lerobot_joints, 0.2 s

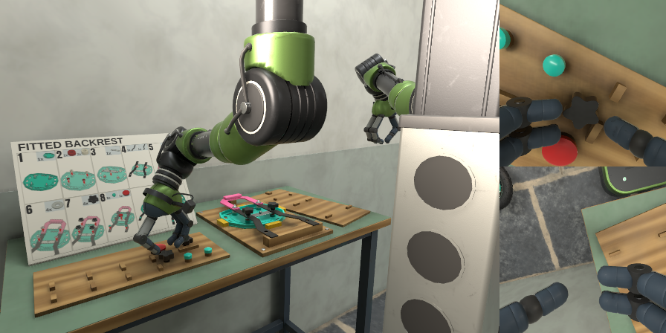R joints 29 -15 128 -37 -95 -120, 307 -425 231, 0 0 -100, 15 99 0, 23, tips 0 -20 129, 12 20 131, -12 20 131. L joints 0 -9 90 -37 -96 -68, 367 285 35, 0 0 -100, -34 94 0, 33, tips 0 26 129, 12 -24 131, -12 -25 130. Torso joints 805. Base. Camera -286 511 355, 80 -56 -19, -57 -82 0
{"right_j1.pos": 29.4, "right_j2.pos": -14.7, "right_j3.pos": 127.9, "right_j4.pos": -37.2, "right_j5.pos": -95.0, "right_j6.pos": -120.3, "right_grip.pos": 19, "right_thumb_x.pos": 0.0, "right_thumb_y.pos": -20.4, "right_thumb_z.pos": 129.1, "right_index_x.pos": 11.5, "right_index_y.pos": 20.1, "right_index_z.pos": 130.9, "right_middle_x.pos": -11.5, "right_middle_y.pos": 20.1, "right_middle_z.pos": 130.8, "left_j1.pos": -0.4, "left_j2.pos": -9.1, "left_j3.pos": 89.9, "left_j4.pos": -37.2, "left_j5.pos": -95.7, "left_j6.pos": -68.3, "left_grip.pos": 26, "left_thumb_x.pos": 0.0, "left_thumb_y.pos": 25.8, "left_thumb_z.pos": 129.5, "left_index_x.pos": 11.5, "left_index_y.pos": -24.5, "left_index_z.pos": 130.8, "left_middle_x.pos": -11.5, "left_middle_y.pos": -24.5, "left_middle_z.pos": 130.3, "t1.pos": 804.7, "forward.pos": 0.0, "left.pos": 0.0, "turn_left.pos": 0.0}

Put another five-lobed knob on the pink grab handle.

{"right_j1.pos": 29.4, "right_j2.pos": -14.7, "right_j3.pos": 127.9, "right_j4.pos": -37.2, "right_j5.pos": -95.0, "right_j6.pos": -120.3, "right_grip.pos": 18, "right_thumb_x.pos": 0.0, "right_thumb_y.pos": -20.3, "right_thumb_z.pos": 129.0, "right_index_x.pos": 11.5, "right_index_y.pos": 19.4, "right_index_z.pos": 130.9, "right_middle_x.pos": -11.5, "right_middle_y.pos": 19.4, "right_middle_z.pos": 130.8, "left_j1.pos": -0.4, "left_j2.pos": -8.3, "left_j3.pos": 86.2, "left_j4.pos": -37.0, "left_j5.pos": -93.3, "left_j6.pos": -66.5, "left_grip.pos": 27, "left_thumb_x.pos": 0.0, "left_thumb_y.pos": 25.8, "left_thumb_z.pos": 129.5, "left_index_x.pos": 11.5, "left_index_y.pos": -25.1, "left_index_z.pos": 131.0, "left_middle_x.pos": -11.5, "left_middle_y.pos": -24.7, "left_middle_z.pos": 130.2, "t1.pos": 804.7, "forward.pos": 0.0, "left.pos": 0.1, "turn_left.pos": 0.0}
